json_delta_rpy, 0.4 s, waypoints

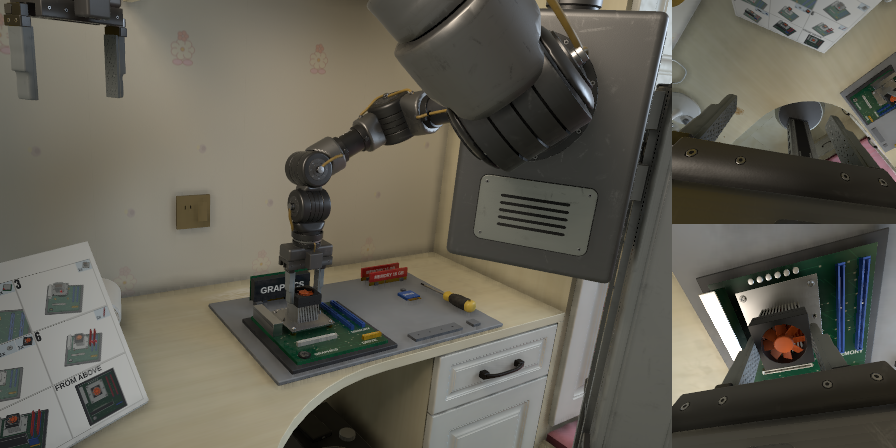R 521 -247 855, 0 0 -100, -55 -84 0, 58. L 556 310 1306, 0 0 -100, 0 -100 0, 110. Base. Camera 9 787 1351, 38 -88 -27, -91 -41 7

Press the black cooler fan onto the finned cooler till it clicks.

{"right": {"position": {"x": -0.3, "y": 0.3, "z": -11.3}, "grip": 0.44}, "left": {"position": {"x": 0.0, "y": -0.4, "z": 0.1}}}
